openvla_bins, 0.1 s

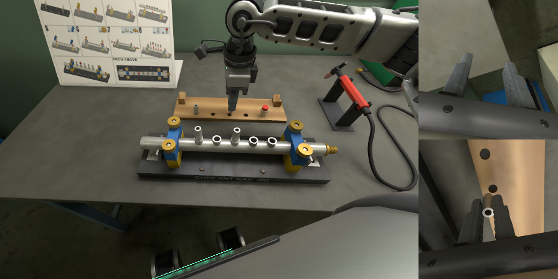R 63 -100 474, 0 60 80, 4 -80 60, 14. L -412 -8 215, -8 54 83, -62 63 -47, 41. Base. Head -17 54. Camera 385, 0 -59 -80

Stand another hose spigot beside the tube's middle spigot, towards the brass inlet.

132 135 110 128 128 128 0 128 128 128 128 128 128 95 128 128 128 128 128
